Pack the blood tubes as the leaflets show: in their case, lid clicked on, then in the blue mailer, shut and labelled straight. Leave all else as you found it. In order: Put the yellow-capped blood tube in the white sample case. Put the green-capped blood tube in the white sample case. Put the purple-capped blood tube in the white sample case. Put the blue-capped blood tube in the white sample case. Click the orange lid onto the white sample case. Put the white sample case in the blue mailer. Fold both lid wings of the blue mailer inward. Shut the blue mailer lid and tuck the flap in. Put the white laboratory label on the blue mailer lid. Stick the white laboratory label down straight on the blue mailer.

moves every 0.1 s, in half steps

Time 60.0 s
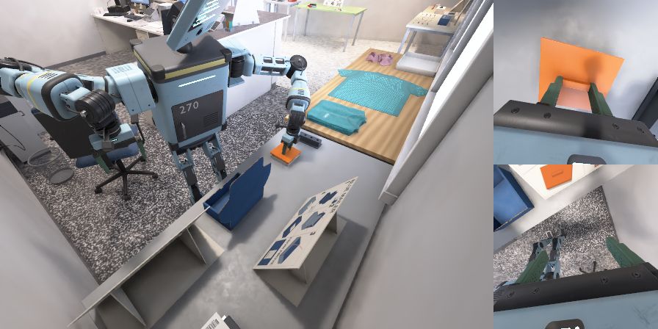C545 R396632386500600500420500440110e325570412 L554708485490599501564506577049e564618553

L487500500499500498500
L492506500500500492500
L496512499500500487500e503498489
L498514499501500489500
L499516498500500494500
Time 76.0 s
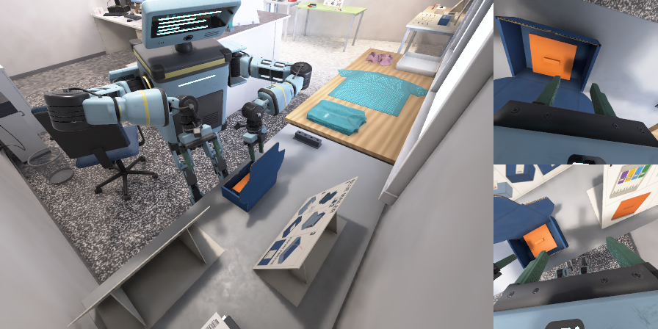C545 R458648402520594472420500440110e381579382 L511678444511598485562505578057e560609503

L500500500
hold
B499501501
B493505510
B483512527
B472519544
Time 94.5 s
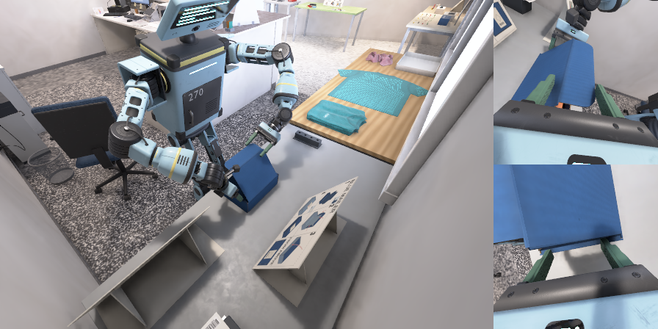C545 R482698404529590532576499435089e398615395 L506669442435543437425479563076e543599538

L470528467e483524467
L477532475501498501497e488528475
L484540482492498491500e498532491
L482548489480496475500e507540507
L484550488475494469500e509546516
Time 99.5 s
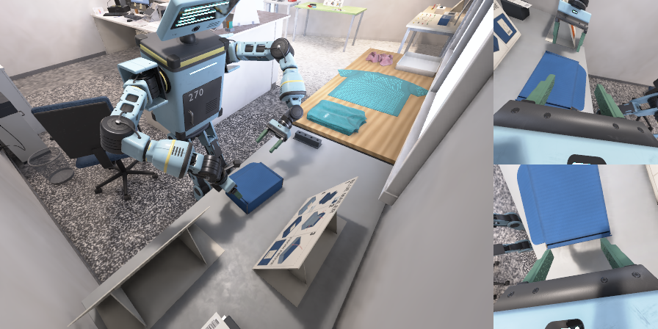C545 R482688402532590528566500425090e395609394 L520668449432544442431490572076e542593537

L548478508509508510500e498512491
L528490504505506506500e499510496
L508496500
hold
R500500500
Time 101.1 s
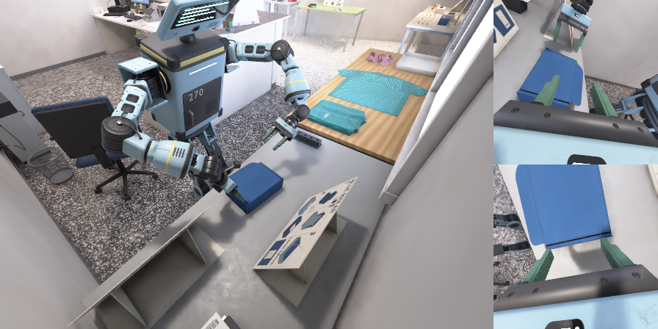C545 R483690402532590528566500425090e396610395 L523668451429542443431477569053e543595538

R507528510 L474556531528464537500e526540547
R507526507 L474554531528462537500e526544549
R503524506 L474554531528464537500e520544546
R503520506500498500500 L474554531528464537500e517552549
R503518503 L476556530527464535500e513554547
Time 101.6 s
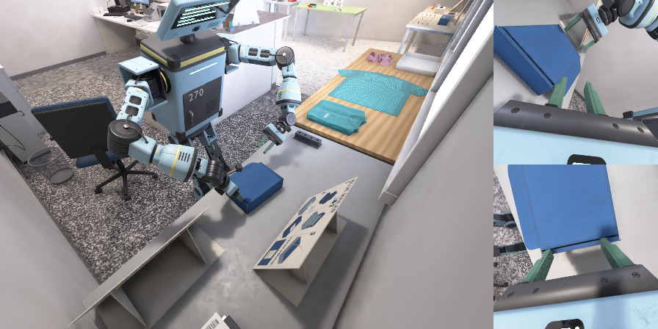C545 R484697404531591528567500426090e399613395 L516684460438535429428438531034e549607551

R501516501 L477556526525468531500e508552536
R499516499 L481554515519478524500
R497520500 L484552503512486516500
R497526500 L488548489
R496530498 L492542485501498501500
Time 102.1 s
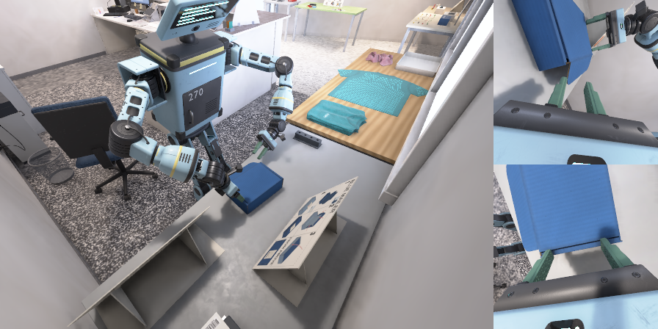C545 R485698405532590529567499426089e399614395 L511697464446535424439422508034e549620554

L496524490
hold
hold
hold
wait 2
L505496493
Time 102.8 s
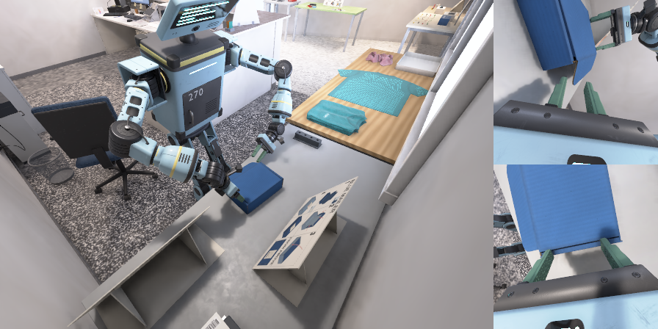C545 R485698405533590529567499426089e399615395 L510701463446535423439421508034e548623553

hold
L506498495
L504500496
hold
hold
L489506485503500503500
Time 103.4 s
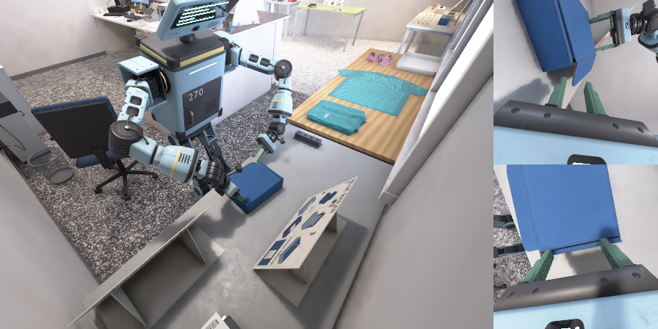C545 R485698405533590529567499426089e399615395 L511701462446535423438422508034e548623553

R496528498 L477514475507500505500
L476516471507500505500
L481512474
L484512477501498501500
L487508480
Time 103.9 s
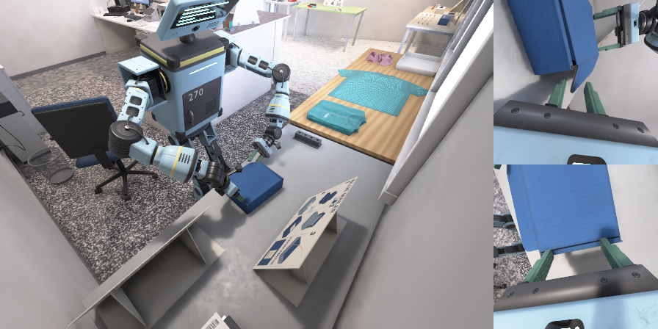C545 R485698405533590529567499426089e399615395 L505704457445536425441420505034e545626546

L491492490500502503500
L497474500498504510496
L503468503494508517500e501494504
L504468502489512524492e497512503
L508470500486514529500e492520494
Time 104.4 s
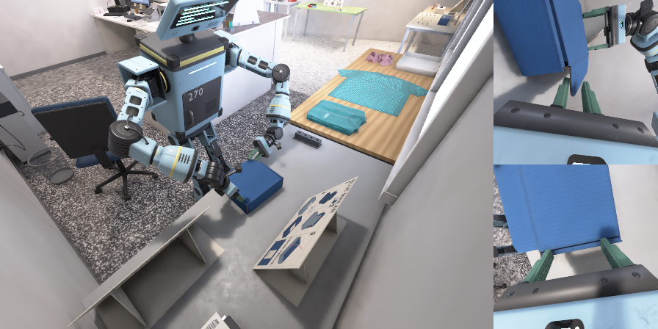C545 R484698404533590529567499426089e399615395 L503699456439528426449415510023e545626546

L510472499484516530492e488526487
L512474495485514528500
L512478495485512525496
L512484492491506517497
L509494492498502507500
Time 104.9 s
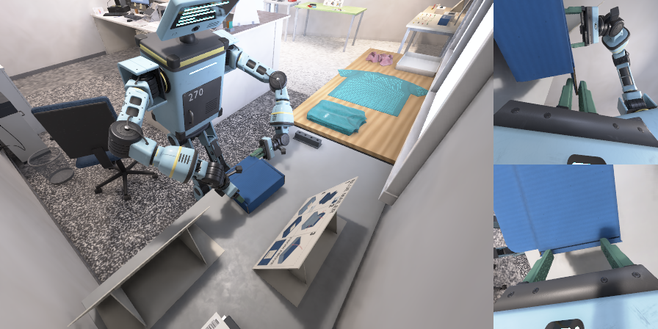C545 R485698404533590528566499425089e399615395 L505692455426501433474407527012e541633542

L507498493
hold
hold
L503502494501498501494
L503502494501498501494
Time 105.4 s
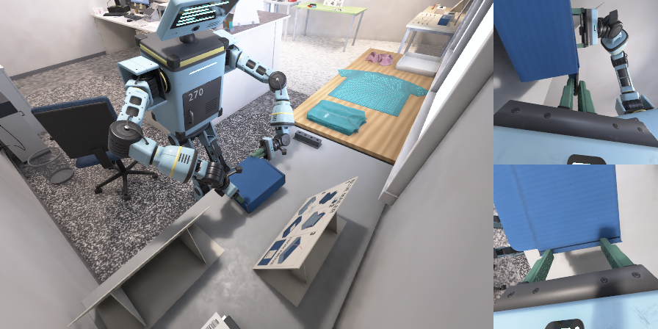C545 R484698404533590528566499425089e399615395 L506692455426500433476406526006e540633541

L502500496500498500495
hold
hold
hold
L501498499497500503513
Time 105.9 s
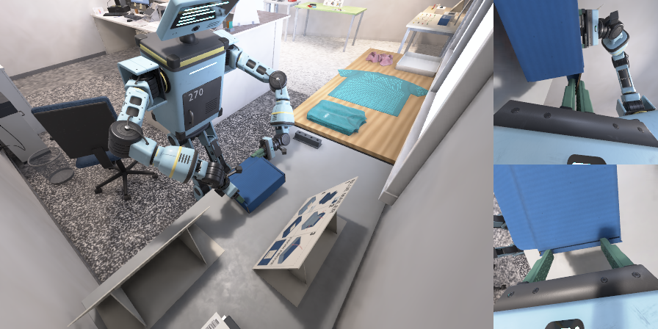C545 R485698404533590528566499425089e399615395 L506692455426502433475406525005e541633541

R497522506 L501498499497500500521
R497512506 L503508500502498493500
R496502504 L503526506506494486500
R496500504501500504500 L501532507508494482500
R504494504500502503500 L502532509509494481500
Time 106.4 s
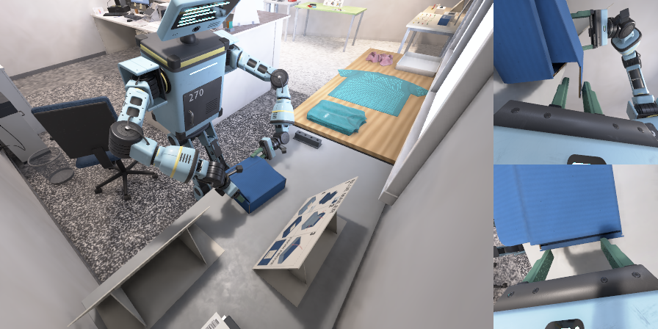C545 R485698405532590528566500425090e399615395 L507696455429512430464409520026e542631543

R507494505499502501500 L504532510509492481500
R508498506500504500500 L504534510509492481500
R505500506 L502534509509494481500
R504500504500502500500 L504532507509494481500
R503502503 L503520506505496487500
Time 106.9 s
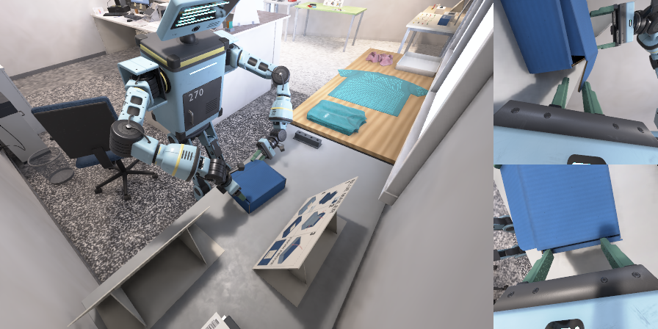C545 R486697406532591527565500424090e400614395 L508704457437529428448415511026e544628546

hold
hold
R501502501
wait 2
L499502501
L497504503
hold
